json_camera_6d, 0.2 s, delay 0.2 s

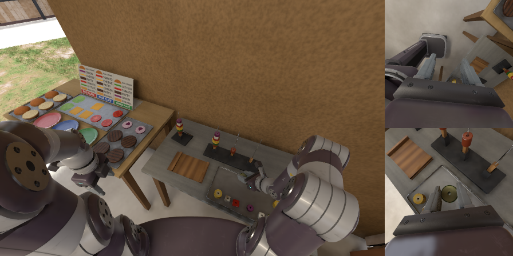R 273 255 818, -32 4 95, 88 -36 31, 38. L -308 192 539, 0 68 73, 10 -73 68, 60. Base. Camera 908, 0 -68 -73
{"right": {"position": [0.273, 0.255, 0.818], "rotation": [-0.355, -0.931, -0.086, 0.877, -0.363, 0.314], "gripper": 0.038}, "left": {"position": [-0.308, 0.192, 0.539], "rotation": [-0.995, -0.073, 0.070, 0.101, -0.726, 0.681], "gripper": 0.060}, "base": [0.000, 0.000, 0.000]}

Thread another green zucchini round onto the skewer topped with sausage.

{"right": {"position": [0.279, 0.157, 0.803], "rotation": [-0.326, -0.942, -0.080, 0.893, -0.335, 0.302], "gripper": 0.035}, "left": {"position": [-0.308, 0.192, 0.539], "rotation": [-0.995, -0.073, 0.070, 0.101, -0.726, 0.680], "gripper": 0.060}, "base": [0.000, 0.000, 0.000]}
